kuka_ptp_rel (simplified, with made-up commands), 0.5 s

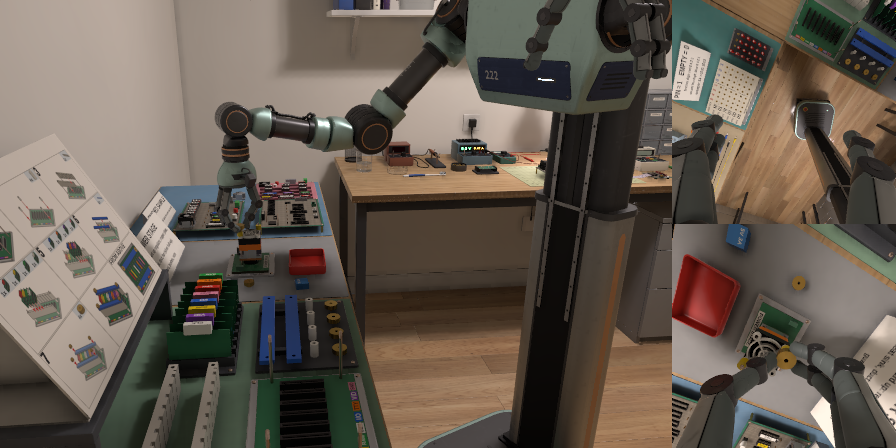R joints 32 16 70 14 -103 -13, 574 -364 115, 0 0 -100, 99 13 0, 12, tips 0 -15 145, 12 14 147, -12 14 146. L joints -2 146 113 -36 69 -77, 411 362 495, 0 0 -100, 0 -100 0, 126, tips 0 75 145, 12 -74 147, -12 -74 147. Torso joints 806. Base. Camera 948 782 526, -45 -83 -33, -88 48 0

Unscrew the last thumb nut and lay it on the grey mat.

R: PTP_REL {A1 0.26, A2 0.10, A3 -0.43, A4 -0.04, A5 0.12, A6 -59.42}
R: GRIP(0.0)
L: PTP_REL {A1 0.03, A2 -0.06, A3 0.01, A4 -0.05, A5 0.03, A6 0.02}
